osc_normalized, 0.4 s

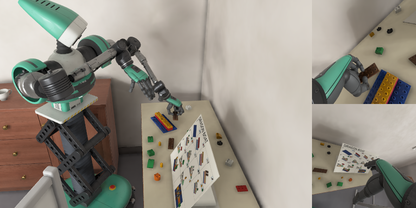R 428 40 1136, 0 -1 -100, 100 0 0, 96, tips 15 -12 123, 21 106 124, 4 106 125, -13 107 122, -28 104 102. L 419 431 789, 0 1 -100, -90 -43 0, 8, tips 17 -30 107, 18 -62 108, 7 -44 64, -10 -42 57, -22 -42 52. Base. Camera 1018 -863 1700, -43 75 -50, 87 49 -2

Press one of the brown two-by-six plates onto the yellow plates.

[0.000, 0.000, 0.000, 0.000, 0.000, 0.000, -1.00, 0.000, 0.000, 0.000, 0.000, 0.000, 0.000, 0.000, 0.000, 0.000, 0.000, 0.000, 0.000, 0.000, 0.000, 0.000, -0.340, -0.180, 0.009, -0.006, 0.003, -0.430, 1.00, 0.000, -0.006, -0.006, 0.001, 0.007, -0.005, 0.000, -0.003, -0.006, -0.003, -0.003, -0.006, -0.002, -0.002, -0.007, 0.000, 0.000, 0.000]
